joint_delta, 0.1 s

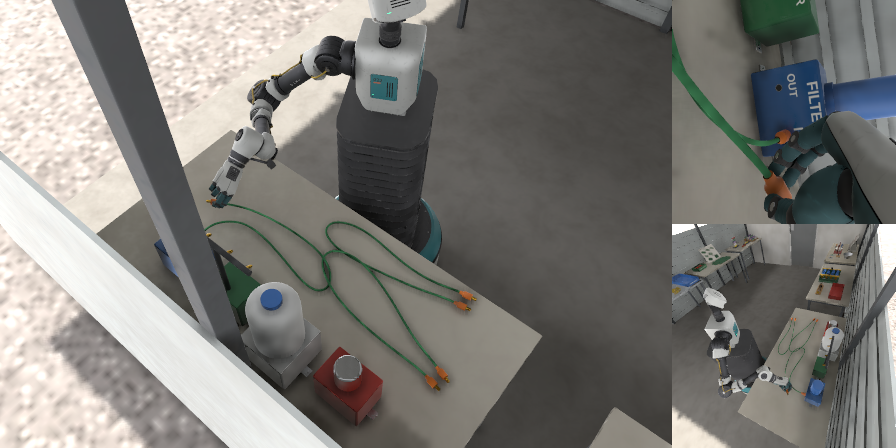R joints -1 49 121 9 -65 7, 481 -460 87, 23 -55 -80, 97 19 15, 13, tips 15 33 124, 24 60 126, 6 60 125, -10 43 56, -22 42 51. Torso joints 274. Base. Camera 1532 216 1608, -56 -15 -81, -24 97 -2

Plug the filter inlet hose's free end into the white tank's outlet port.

R501498500499499498487t501511497i499492498m500495498r500500500l501499501 B501501501
